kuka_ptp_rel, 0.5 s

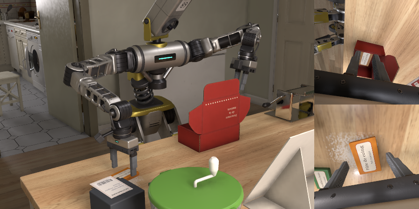R joints 93 61 -111 75 96 -74 -91, 486 -432 805, 0 0 -100, -97 -24 0, 87. L joints 124 62 -113 117 116 -78 -38, 377 207 972, 0 -26 -97, 100 2 -1, 28. Torso joints 337. Base. Camera 1569 -971 1397, -81 51 -29, 54 84 -3

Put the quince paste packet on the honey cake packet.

R: PTP_REL {A1 -2.38, A2 -0.69, A3 0.03, A4 -1.08, A5 -0.19, A6 2.14, A7 -0.27}
R: GRIP(55.6)
